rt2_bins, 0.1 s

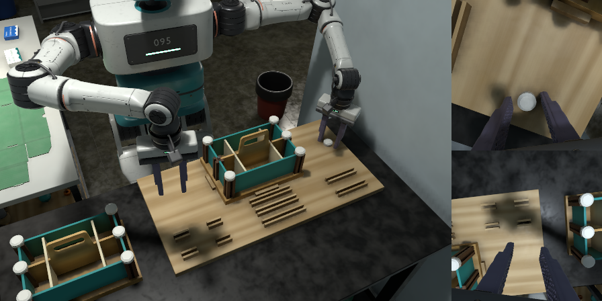R 514 -82 217, 0 0 -100, -17 -99 0, 44. L 346 502 35, 0 0 -100, -81 -58 0, 48. Base. Camera 1124 -184 986, -64 25 -72, 34 94 2

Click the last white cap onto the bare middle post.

0 128 128 128 128 128 128 167 128 128 128 128 128 128 240 128 128 128
